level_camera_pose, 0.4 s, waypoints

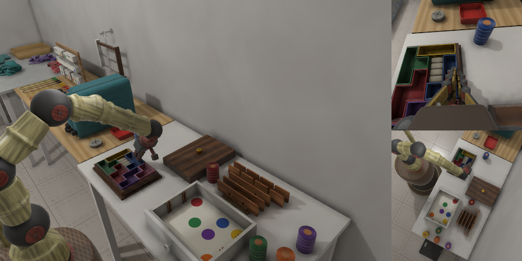R -321 825 1139, -40 79 46, 77 1 64, 2. Base. Camera 880, -3 52 85, 100 6 0
R420706535460579546577501564002 B500500500

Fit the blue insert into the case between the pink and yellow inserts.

R420706535460579546577501564017
